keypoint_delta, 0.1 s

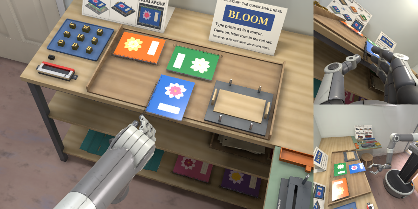R -77 1284 840, 30 0 95, 81 -53 -26, 28, tips 0 -26 176, 30 24 178, 0 25 178, -30 24 178. Base. Camera 1303, -1 81 59, 100 1 0

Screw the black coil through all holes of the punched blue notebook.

R499499501516516495486485504t500500500i500500500m500500500r500500500 B500500500
